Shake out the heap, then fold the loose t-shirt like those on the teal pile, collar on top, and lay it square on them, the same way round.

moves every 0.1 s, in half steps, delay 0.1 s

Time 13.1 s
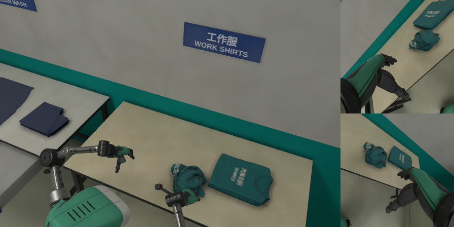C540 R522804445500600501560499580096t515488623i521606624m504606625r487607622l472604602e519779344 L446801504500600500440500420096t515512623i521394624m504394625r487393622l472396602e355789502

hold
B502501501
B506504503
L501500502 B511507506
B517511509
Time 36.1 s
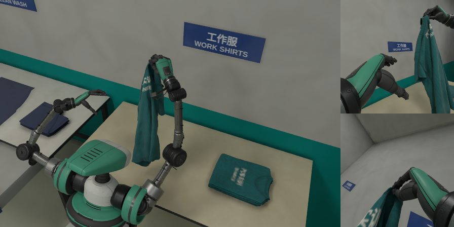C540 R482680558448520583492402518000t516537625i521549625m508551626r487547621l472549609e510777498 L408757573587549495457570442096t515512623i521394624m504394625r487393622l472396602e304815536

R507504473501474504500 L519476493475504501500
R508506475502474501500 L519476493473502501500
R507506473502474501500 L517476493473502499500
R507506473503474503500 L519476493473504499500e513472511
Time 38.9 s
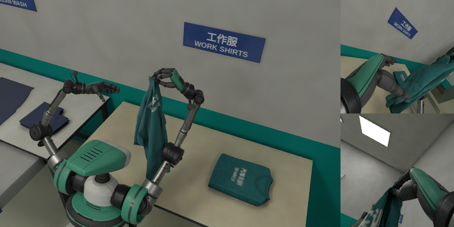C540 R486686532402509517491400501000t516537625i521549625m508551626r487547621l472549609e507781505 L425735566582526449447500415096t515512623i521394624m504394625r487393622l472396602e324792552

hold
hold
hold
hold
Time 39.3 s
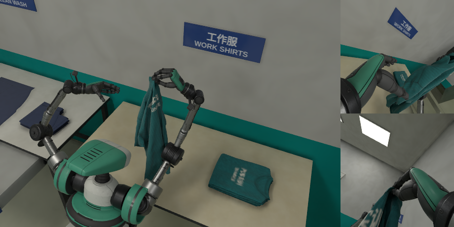C540 R486686532402509517491400501000t516537625i521549625m508551626r487547621l472549609e508782505 L426735566582526449447500415096t515512623i521394624m504394625r487393622l472396602e324792552

hold
hold
hold
hold
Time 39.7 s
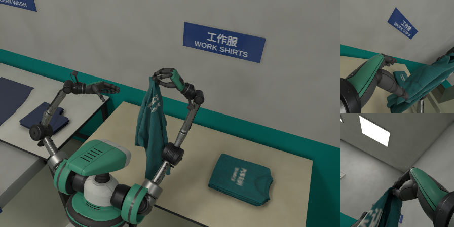C540 R486686532402509517491400501000t516537625i521549625m508551626r487547621l472549609e508782505 L425735566582526449447500415096t515512623i521394624m504394625r487393622l472396602e324792552

hold
hold
hold
hold
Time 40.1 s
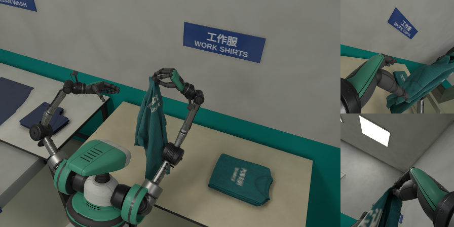C540 R486686532402509517491400501000t516537625i521549625m508551626r487547621l472549609e508782505 L425735566582526449447500415096t515512623i521394624m504394625r487393622l472396602e324792552

hold
hold
hold
hold
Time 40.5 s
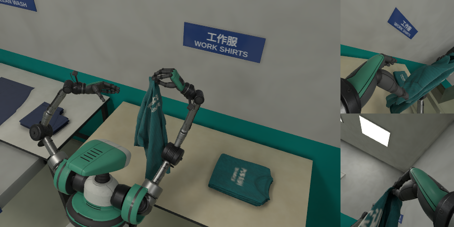C540 R486686532402509517491400501000t516537625i521549625m508551626r487547621l472549609e508782505 L425735566582526449447500415096t515512623i521394624m504394625r487393622l472396602e324792552

hold
hold
hold
hold
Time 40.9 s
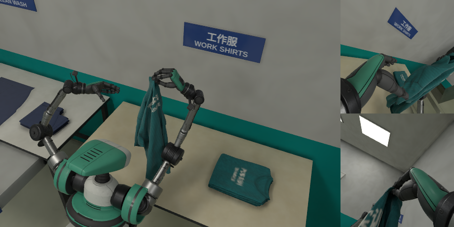C540 R486686532402509517491400501000t516537625i521549625m508551626r487547621l472549609e508782505 L425735566582526449447500415096t515512623i521394624m504394625r487393622l472396602e324792552

hold
hold
hold
hold
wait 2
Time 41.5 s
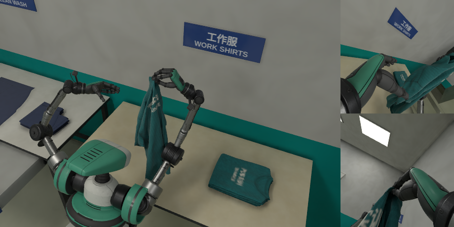C540 R486686532402509517491400501000t516537625i521549625m508551626r487547621l472549609e508782505 L425735566582526449447500415096t515512623i521394624m504394625r487393622l472396602e324792552

hold
hold
hold
hold
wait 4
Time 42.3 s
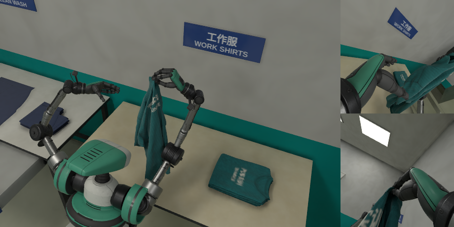C540 R486686532402509517491400501000t516537625i521549625m508551626r487547621l472549609e508782505 L425735566582526449447500415096t515512623i521394624m504394625r487393622l472396602e324792552

hold
hold
hold
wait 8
L530506481500498500500
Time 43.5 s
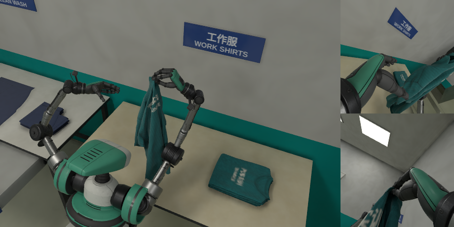C540 R486686532402509517491400501000t516537625i521549625m508551626r487547621l472549609e508782505 L425735566582526449447500415096t515512623i521394624m504394625r487393622l472396602e324792552

L558512463500496500500
L572516453500496500500
L572516453500494500500
L570516454500494500500
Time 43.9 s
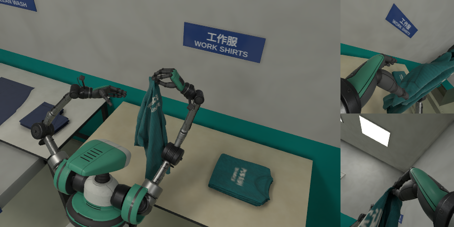C540 R486686532402509517491400501000t516537625i521549625m508551626r487547621l472549609e507782505 L437738559583526451449500414096t515512623i521394624m504394625r487393622l472396602e326790553

L568516454500496500500e532480512
L568516454500496500500
L569516456500494500500
L560514463
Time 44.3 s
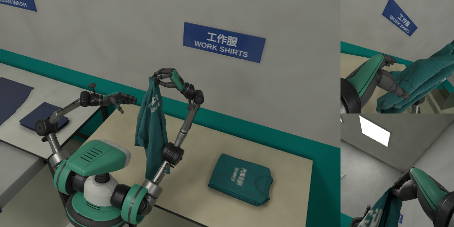C540 R486686532402509517491400501000t516537625i521549625m508551626r487547621l472549609e508782505 L452741549585526454452500412096t515512623i521394624m504394625r487393622l472396602e333785555

L552514469e537488513
L545512475
L546514477
L545512475
